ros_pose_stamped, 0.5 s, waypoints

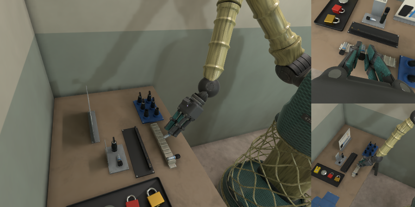R 744 -218 102, 68 10 -72, 0 -99 -14, 19. Base. Camera 1097 240 676, -39 -69 -61, -90 43 9
pose: {position: {x: 0.7436, y: -0.2180, z: 0.1022}, orientation: {x: -0.928, y: 0.026, z: -0.367, w: 0.064}}
gripper: {position: 0.0191}
base: {forward: 0.0000, left: 0.0000, turn_left: 0.000}

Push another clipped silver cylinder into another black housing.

pose: {position: {x: 0.7412, y: -0.3030, z: 0.1194}, orientation: {x: -0.976, y: 0.037, z: -0.101, w: 0.189}}
gripper: {position: 0.0003}
